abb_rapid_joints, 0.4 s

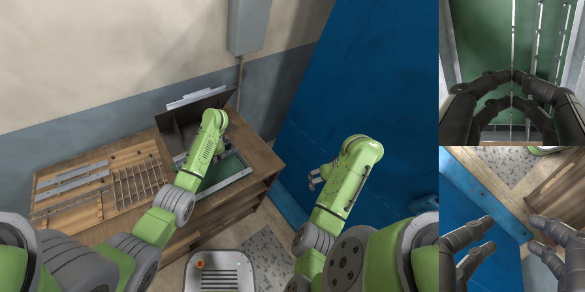R joints 35 -20 64 71 112 157 0, 384 -410 107, 0 0 -100, 22 97 0, 40, tips 18 -28 146, 18 28 147, -18 28 147, -18 -28 147. L joints -22 12 42 54 125 140 -3, 530 27 80, -1 2 -100, 87 49 0, 0, tips 19 5 145, 18 -6 145, -18 -6 145, -18 5 145. Torso joints 781. Base. Head 0 53. Camera 98 8 760, 60 0 -80, 0 -100 0
T_ROB_R: MoveAbsJ [35.1,-19.5,64.5,70.5,112.2,156.8,0.1], vmax, fine, tool0;
T_ROB_R: g_MoveTo 40.0;
T_ROB_R: Set_thumb [18.4,-28.1,146.4];
T_ROB_R: Set_index [18.4,27.9,146.8];
T_ROB_R: Set_middle [-18.4,27.9,146.7];
T_ROB_R: Set_ring [-18.4,-27.9,146.8];
T_ROB_L: MoveAbsJ [-21.6,11.6,42.0,53.8,125.4,139.6,-3.2], vmax, fine, tool0;
T_ROB_L: g_MoveTo 0.0;
T_ROB_L: Set_thumb [18.5,5.2,145.1];
T_ROB_L: Set_index [18.4,-5.8,145.3];
T_ROB_L: Set_middle [-18.4,-5.7,145.2];
T_ROB_L: Set_ring [-18.4,5.4,145.3];
Set_torso [781.1];
Set_base [0.0,0.0,0.0];
Set_head [0.0,53.5];

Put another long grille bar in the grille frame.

T_ROB_R: g_MoveTo 40.1;
T_ROB_R: Set_thumb [18.4,-28.3,146.4];
T_ROB_R: Set_index [18.4,28.2,146.8];
T_ROB_R: Set_middle [-18.4,28.2,146.8];
T_ROB_R: Set_ring [-18.4,-28.3,146.8];
T_ROB_L: MoveAbsJ [-21.8,12.3,40.1,53.7,126.3,137.8,-1.8], vmax, fine, tool0;
T_ROB_L: Set_thumb [18.5,-21.9,126.4];
T_ROB_L: Set_index [18.4,33.4,115.5];
T_ROB_L: Set_middle [-18.4,33.7,115.7];
T_ROB_L: Set_ring [-18.4,-33.6,115.4];
